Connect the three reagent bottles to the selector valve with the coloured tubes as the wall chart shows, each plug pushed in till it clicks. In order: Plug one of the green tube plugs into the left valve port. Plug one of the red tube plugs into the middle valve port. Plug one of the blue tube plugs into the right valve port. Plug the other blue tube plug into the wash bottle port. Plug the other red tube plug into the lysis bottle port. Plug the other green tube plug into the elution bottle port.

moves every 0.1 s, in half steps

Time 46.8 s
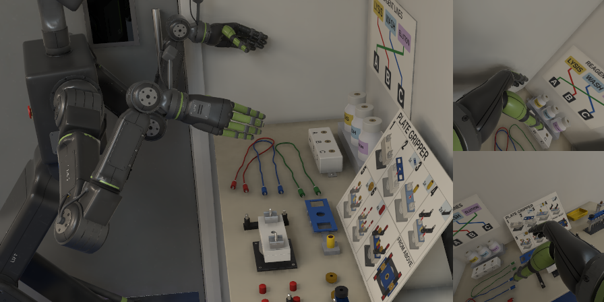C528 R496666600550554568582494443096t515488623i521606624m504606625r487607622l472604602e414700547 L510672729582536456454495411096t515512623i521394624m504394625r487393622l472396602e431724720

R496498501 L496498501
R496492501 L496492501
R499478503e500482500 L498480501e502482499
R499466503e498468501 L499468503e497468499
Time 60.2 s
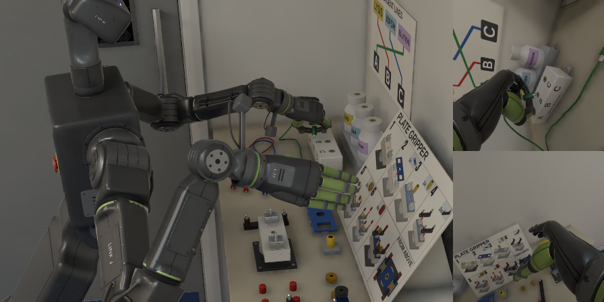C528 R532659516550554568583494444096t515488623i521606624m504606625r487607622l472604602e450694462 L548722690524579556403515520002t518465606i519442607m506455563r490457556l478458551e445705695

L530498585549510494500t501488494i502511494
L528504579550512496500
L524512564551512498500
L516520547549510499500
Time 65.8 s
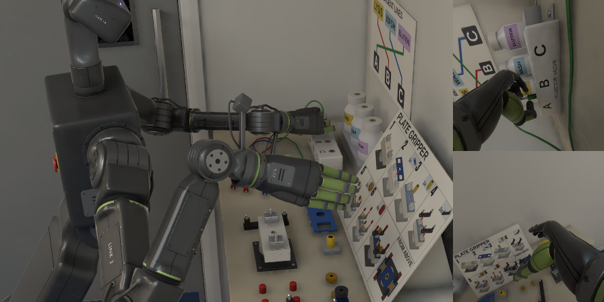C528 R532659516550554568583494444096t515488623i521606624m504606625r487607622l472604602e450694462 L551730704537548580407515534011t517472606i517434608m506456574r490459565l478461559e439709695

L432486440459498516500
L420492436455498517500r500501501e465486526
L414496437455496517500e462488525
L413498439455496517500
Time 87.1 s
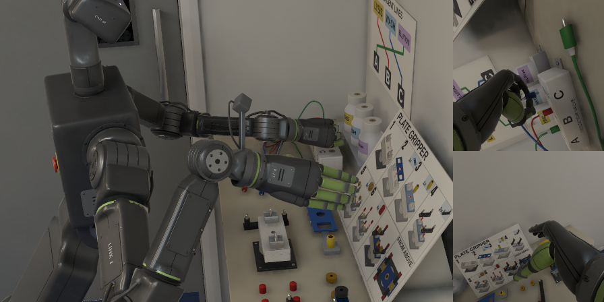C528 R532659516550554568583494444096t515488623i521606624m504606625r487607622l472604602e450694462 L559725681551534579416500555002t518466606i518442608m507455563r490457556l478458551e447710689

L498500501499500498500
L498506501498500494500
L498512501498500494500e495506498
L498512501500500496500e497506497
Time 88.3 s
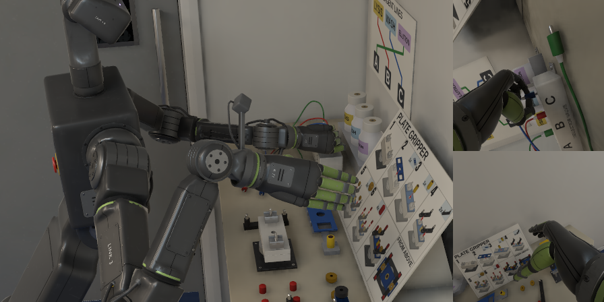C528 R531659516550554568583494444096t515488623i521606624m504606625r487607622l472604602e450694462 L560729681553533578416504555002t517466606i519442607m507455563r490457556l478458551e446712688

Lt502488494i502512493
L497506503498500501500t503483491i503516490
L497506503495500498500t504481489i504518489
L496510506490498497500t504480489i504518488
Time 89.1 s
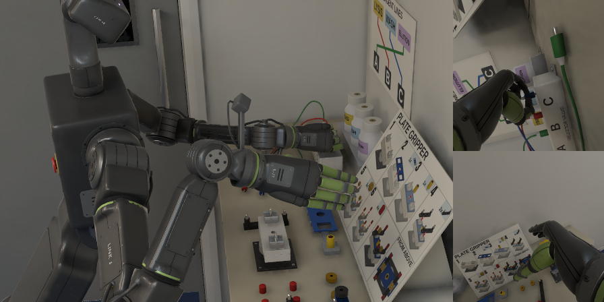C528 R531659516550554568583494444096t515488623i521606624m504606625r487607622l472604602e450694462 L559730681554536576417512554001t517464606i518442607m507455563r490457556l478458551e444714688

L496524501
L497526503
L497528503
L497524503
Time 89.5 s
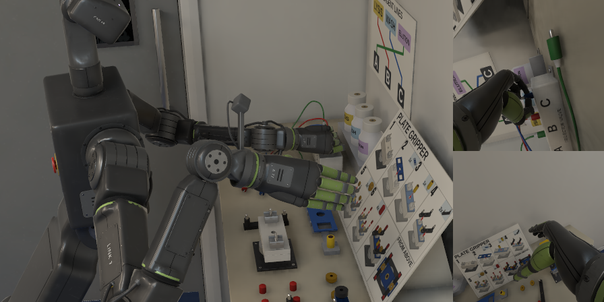C528 R531659515550553568583494444096t515488623i521606624m504606625r487607622l472604602e450694462 L559731681555537575417513554001t516464606i518442607m507455563r490457556l478458551e443714687

L495522504
hold
hold
L495516504
L495508504
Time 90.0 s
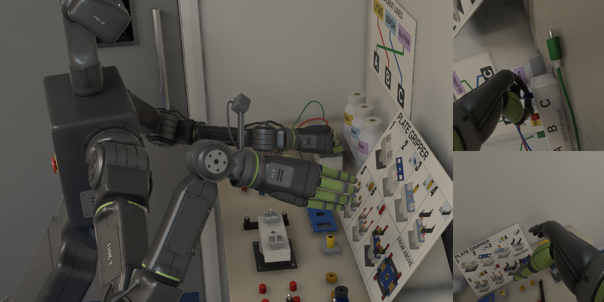C528 R531659516550553568583494444096t515488623i521606624m504606625r487607622l472604602e450694462 L559731681554538575417513554000t515464606i518442607m507455563r490457556l478458551e443714687

L495502504
L495498504t505485492i503515491
L495498504t501495498i501506498
Lt499501500i500499500
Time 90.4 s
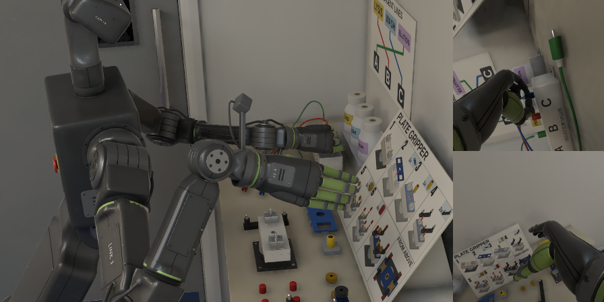C528 R532659516550554568583494444096t515488623i521606624m504606625r487607622l472604602e450693462 L559731681554538575417512554001t517465606i519442608m507455563r490457556l478458551e443714688

Lt498503500i499497500
Lt499505500i499496500
L497498503t500508501i499494499m500501505r500502504l500502504
Lt501505500i499494499m500501506r500501503l500501503
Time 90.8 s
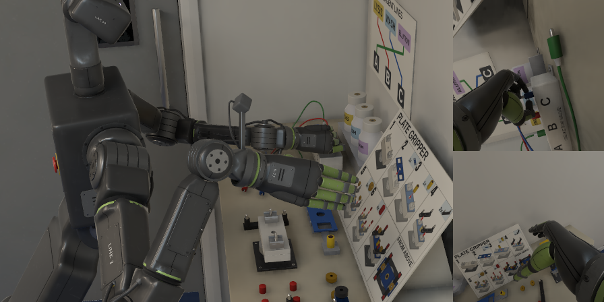C528 R532659516550554568583494444096t515488623i521606624m504606625r487607622l472604602e450694462 L559731682554538575416512554010t515471607i518436607m507456565r490458558l478459553e443714688

Lt502502500m500500506r500502507l501502506
L497496499499500498500i500499501m500500506r500500504
L494494496i500501501m500500505r500500504l500500503
L491492493m500501504r500500502l500500502
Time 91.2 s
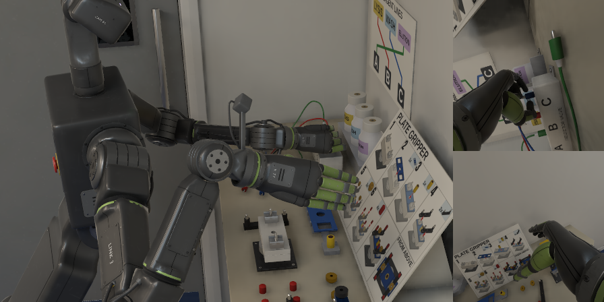C528 R532659516550554568583494444096t515488623i521606624m504606625r487607622l472604602e450694462 L558730681554538575417512554012t517472606i517434608m507456572r490459563l478460557e443714688

L490492491498500501500r500500502l500500502
L487490488493498503500m500500501
L475488480479494506500r500500501
L463484471467490508500r500501501
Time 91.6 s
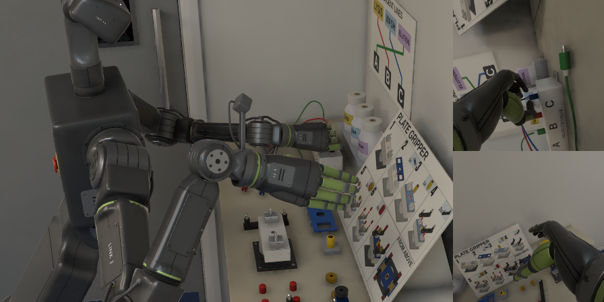C528 R532659516550554568583494444096t515488623i521606624m504606625r487607622l472604602e450694462 L555729677551548572415515550011t517472606i517434608m507456574r490459565l478461559e443714688

L451486467460488513500
L444490466457488516500r500501501
L442494466455488517500e490502506
L439500470453488516500e485502506
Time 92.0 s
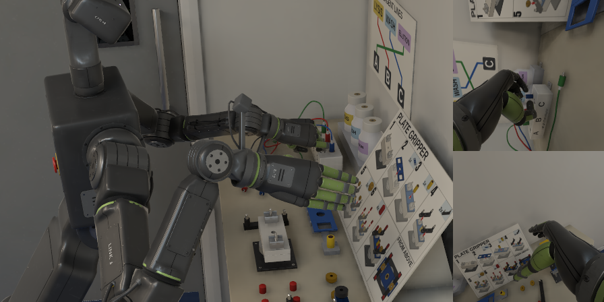C528 R532659516550554568583494444096t515488623i521606624m504606625r487607622l472604602e450694462 L543728668538574556409520536011t517472606i517434608m507456574r490460566l478461559e440715689

L439504474453488518500
L439506476455488517500
L438510477456488519500
L438512479456490519500
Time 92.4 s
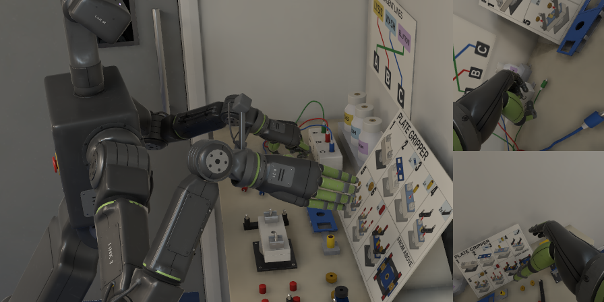C528 R532659516550554568583494444096t515488623i521606624m504606625r487607622l472604602e450694462 L529731661523593530404517522011t517472606i517434608m507456574r490460566l478461559e435717690

L441516480456492519500
L442520482454492520500
L442522484454492520500
L448524488456492519500
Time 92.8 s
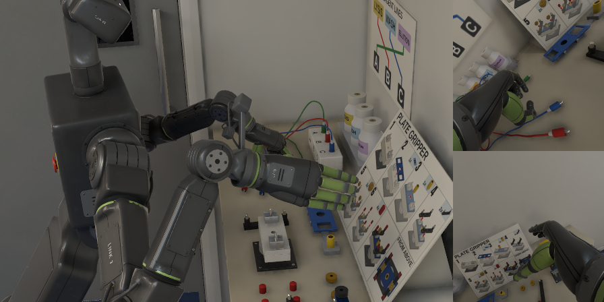C528 R531659516550554568583494444096t515488623i521606624m504606625r487607622l472604602e450694462 L516736656509600497401509511011t517472606i517434608m507456574r490460566l478461559e426719691

L461526493456492519500
L473526497457494521500
L485520501466496517500
L493512503476498511500
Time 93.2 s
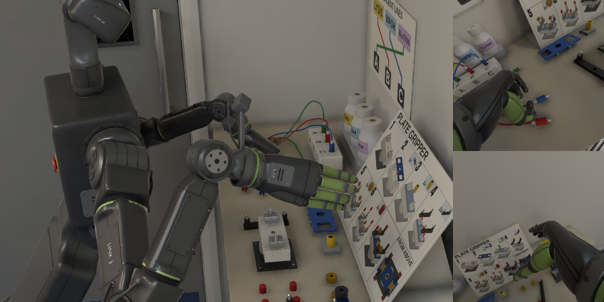C528 R531659516550554568583494444096t515488623i521606624m504606625r487607622l472604602e450694462 L510741654496595469400498506011t517472606i517434608m507456574r490460566l478461559e420721691

L496506501487500505500
hold
hold
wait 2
L501498502
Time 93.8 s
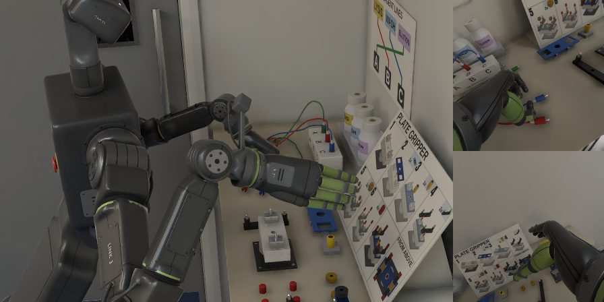C528 R531659516550554568583494444096t515488623i521606624m504606625r487607622l472604602e450694462 L510741654495594466400497506011t517472606i517434608m507456574r490460566l478461559e419721690

L501500502
L500500500
hold
hold
hold
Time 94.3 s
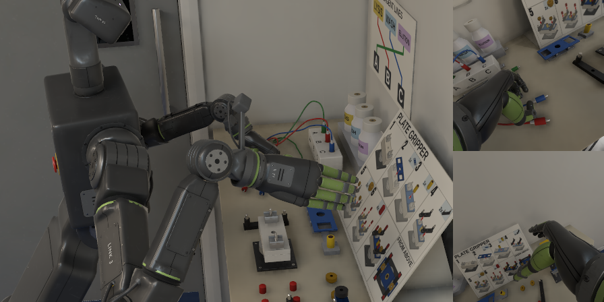C528 R531659516550554568583494444096t515488623i521606624m504606625r487607622l472604602e450694462 L510741654495594466400497506011t517472606i517434608m507456574r490460566l478461559e420721690

L497504493500498500500
L495508482
L494512474
L496516472
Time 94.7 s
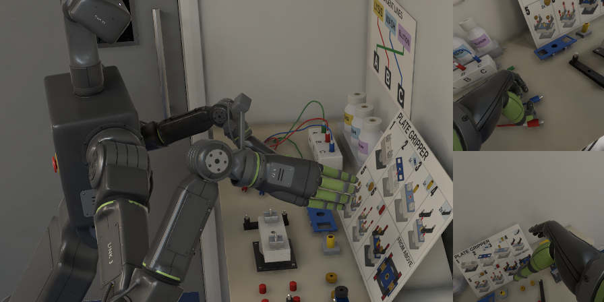C528 R531659516550554568583494444096t515488623i521606624m504606625r487607622l472604602e450694462 L510744649495594466400497505011t517472606i517434608m507456574r490460566l478461559e419723689

L497520480
L497520493
L498518501500498500500
L499514503
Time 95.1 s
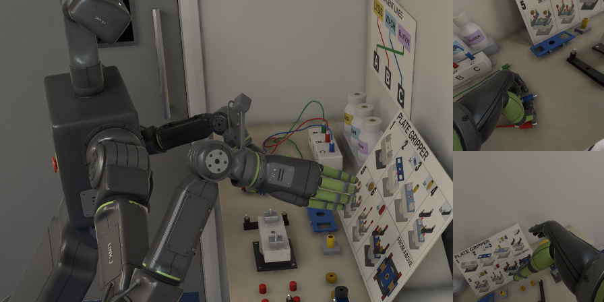C528 R531659516550554568583494444096t515488623i521606624m504606625r487607622l472604602e450694462 L510748648495594466400497505011t517472606i517434608m507456574r490460566l478461559e418724687

hold
L496504501
hold
hold
hold
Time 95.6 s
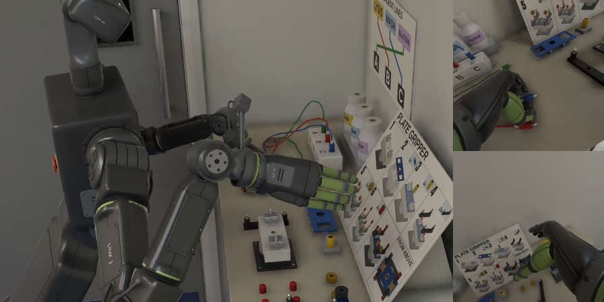C528 R531659516550554568583494444096t515488623i521606624m504606625r487607622l472604602e450694462 L510748648496594466400497504011t517472606i518435607m507456574r490460566l478461559e418724686

Lt500495500i500504501
hold
Li500504500
Li500505500
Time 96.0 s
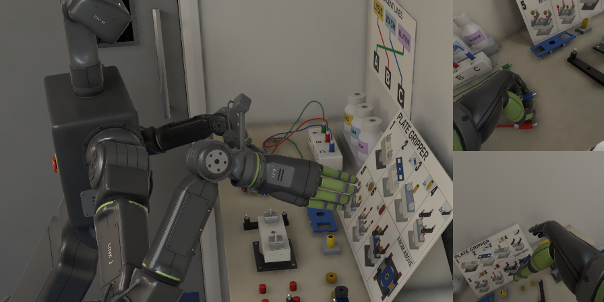C528 R531659516550554568583494444096t515488623i521606624m504606625r487607622l472604602e450694462 L510748648496594466400498504005t517467606i518438607m507456574r490460566l478461559e418724686

Lt500499500
Lt500503500i500504500
Lt500500499i500501499
Lt501495497i501505497m500500498r500500498l501500498
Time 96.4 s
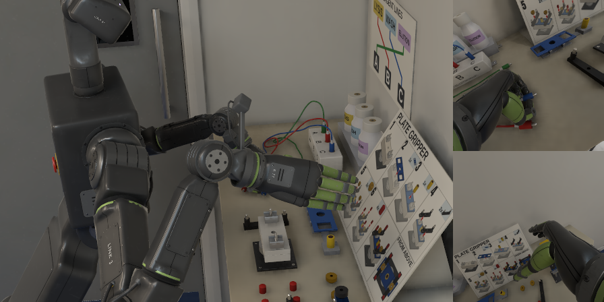C528 R531659516550554568583494444096t515488623i521606624m504606625r487607622l472604602e450694462 L510748648496594466400497504004t518468606i518441607m507456574r490460566l478461559e418724686

L496504501t501489495i501508496m500500497r500500497
Lt501489495i502509496m500500497l501500497
Lt501489495i502510496m500500497r500500497
Lm500500497r500500497l500500498
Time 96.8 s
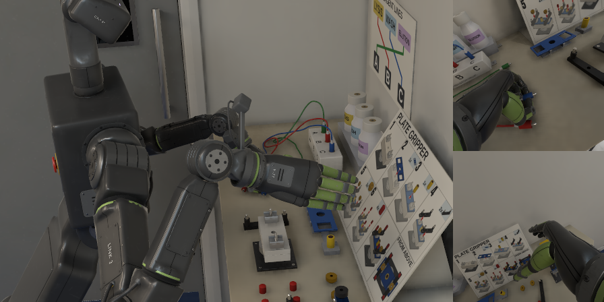C528 R531659516550554568583494444096t515488623i521606624m504606625r487607622l472604602e450694462 L510748648496594466400497504001t518465605i519442606m507456570r490460563l479461556e418725686

Lm500500497l500500498
Lm500500497r500500497l500500498
Lm500500497l500499498
L498500501
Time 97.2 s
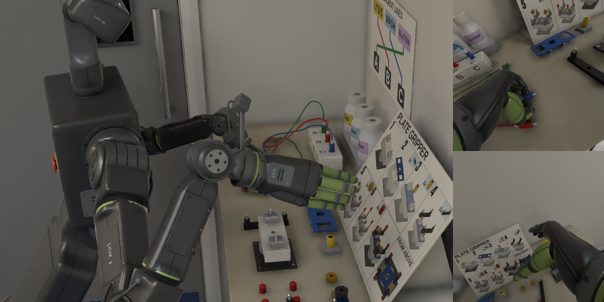C528 R531659516550554568583494444096t515488623i521606624m504606625r487607622l472604602e450694462 L510748648496594466400497504001t518465605i519442606m507456567r490460559l479460554e418724686

L498494501m500500497r500499498l500499498
L498486501
L498476501502502499500t501493497i501507497m500499498r500499498l500499498
L503458503510502494500t501497499i500504499m500499498
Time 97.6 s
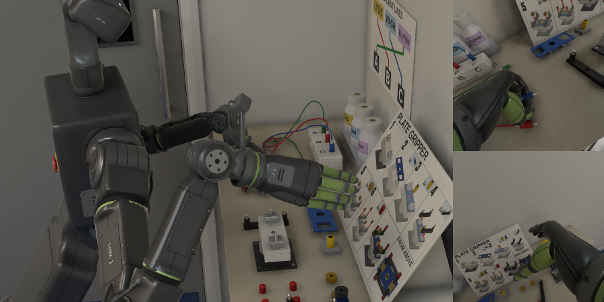C528 R531659516550554568583494444096t515488623i521606624m504606625r487607622l472604602e450694462 L509746648496594467400497505001t518465605i519442607m507456564r490459557l478459552e419724687

L509436507523504487500i500504498r499499499l500499499
L520420514530506484500t500496498i500505497
L536414522535508485500t500495498r500498499
L548416531537510484500t500494497i501506497
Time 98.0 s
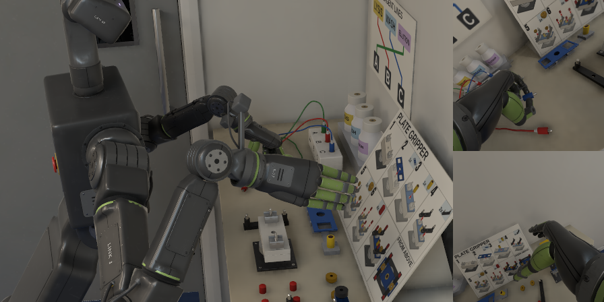C528 R531659516550554568583494444096t515488623i521606624m504606625r487607622l472604602e450694462 L515730651505599487401506509002t518466606i518442607m507455562r490458556l478458551e428719691

L557422536537510484500t501496498i501504498
L563430542537508484500
L568438545537508486500t501495498i501505498
L571446546537508486500t500494498i501506497r499500500
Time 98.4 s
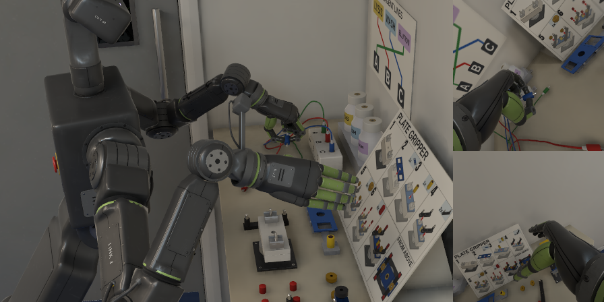C528 R532659516550554568583494444096t515488623i521606624m504606625r487607622l472604602e450694462 L529715661516598515403513519002t518466606i519442607m507455562r490457556l478458551e443709693

L574452549537508486500t500492497i501508496
L577458550537508486500t500491496i501509495
L578462552537508486500t501490495i502510495
L578468554540510487500t501489494i502510494
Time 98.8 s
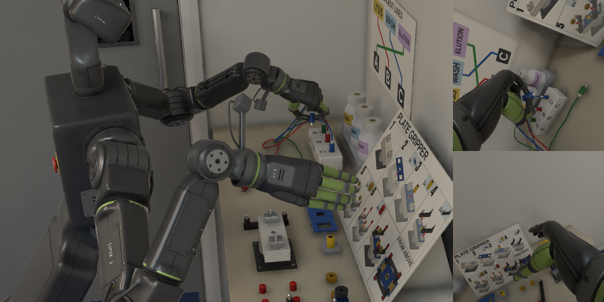C528 R532659516550554568583494444096t515488623i521606624m504606625r487607622l472604602e450694462 L547705673526588540406515529002t518465606i518442607m507455562r490457556l478458551e453701693

L580472553540510487500
L581476555538508488500t501488495i502512494
L583480554539508489500
L581488555541508489500
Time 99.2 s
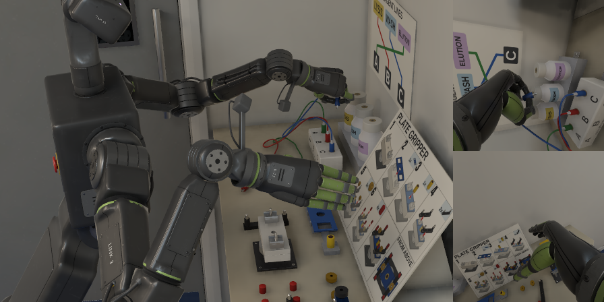C528 R532659516550554568583494444096t515488623i521606624m504606625r487607622l472604602e450694462 L566700685535570562409511539001t518465606i518443608m507455562r490457556l478458551e461693690

L578496552541510489500
L567504545539510489500
L553510538539508489500
L535516525535508491500
